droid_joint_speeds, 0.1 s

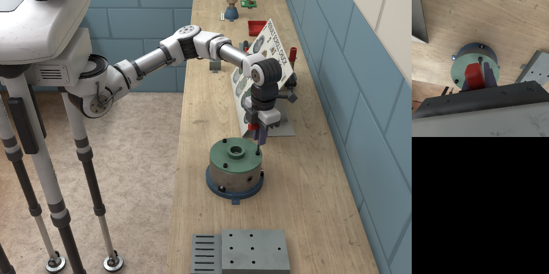R joints -41 102 80 97 77 98 93, 744 -80 166, 0 0 -100, 48 -88 0, 17. Torso joints 622. Base. Camera 610 -1055 957, -2 78 -63, 100 2 0

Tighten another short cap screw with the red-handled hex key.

[-0.10, 0.23, -0.04, -0.01, -0.18, -0.02, -1.45, 1.00, 0.000, 0.000, 0.000, 0.00]
